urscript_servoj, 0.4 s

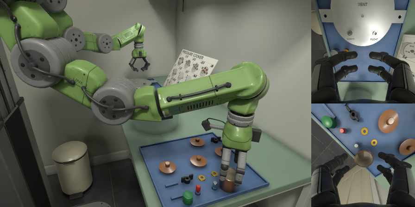R joints 19 16 29 60 132 132 61, 550 -355 78, 0 0 -100, 62 78 0, 72, tips 18 -44 146, 18 44 147, -18 44 146, -18 -44 146. L joints 38 22 45 38 131 133 -88, 502 531 146, 0 0 -100, 100 -1 0, 24, tips 18 20 131, 18 -20 131, -18 -20 131, -18 20 131. Torso joints 777. Base. Camera 225 -689 465, 28 87 -41, 95 -31 -1
servoj([0.3268, 0.2772, 0.5008, 1.0527, 2.2960, 2.3118, 1.0710]) # right
rq_move(110) # right
set_thumb([0.018, -0.044, 0.146]) # right
set_index([0.018, 0.044, 0.147]) # right
set_middle([-0.018, 0.044, 0.146]) # right
set_ring([-0.018, -0.044, 0.146]) # right
servoj([0.6700, 0.3884, 0.7785, 0.6652, 2.2880, 2.3199, -1.5324]) # left
rq_move(207) # left
set_thumb([0.018, 0.020, 0.131]) # left
set_index([0.018, -0.020, 0.131]) # left
set_middle([-0.018, -0.020, 0.131]) # left
set_ring([-0.018, 0.020, 0.131]) # left
set_torso([0.777])
set_base([0.000, 0.000, 0.0000])

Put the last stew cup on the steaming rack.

servoj([0.3238, 0.2928, 0.4735, 1.0451, 2.3190, 2.2767, 1.0970]) # right
rq_move(128) # right
set_thumb([0.018, -0.038, 0.146]) # right
set_index([0.018, 0.039, 0.147]) # right
set_middle([-0.018, 0.039, 0.146]) # right
set_ring([-0.018, -0.039, 0.146]) # right
rq_move(206) # left
set_index([0.018, -0.021, 0.131]) # left
set_middle([-0.018, -0.021, 0.131]) # left
set_ring([-0.018, 0.020, 0.130]) # left
set_base([0.000, 0.000, 0.0003])
